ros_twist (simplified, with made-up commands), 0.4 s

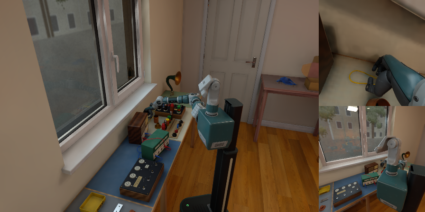R 373 -683 45, 17 17 -97, 69 -73 -1, 11, tips 18 29 107, 17 66 108, 6 43 74, -10 40 66, -22 39 60. Base. Camera 613 1136 1084, -17 -88 -45, -98 20 -1

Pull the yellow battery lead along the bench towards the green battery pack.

twist: {linear: {x: 0.035, y: -0.021, z: -0.087}, angular: {x: -0.01, y: 0.00, z: -0.01}}
gripper: {position: 0.011}
thumb: {thumb_x: 0.000, thumb_y: 0.000, thumb_z: 0.000}
index: {index_x: 0.000, index_y: 0.000, index_z: 0.000}
middle: {middle_x: 0.000, middle_y: 0.000, middle_z: 0.000}
ring: {ring_x: 0.000, ring_y: 0.000, ring_z: 0.000}
little: {little_x: 0.000, little_y: 0.000, little_z: 0.000}
cmd_vel: {linear: {x: 0.000, y: 0.000}, angular: {z: 0.000}}
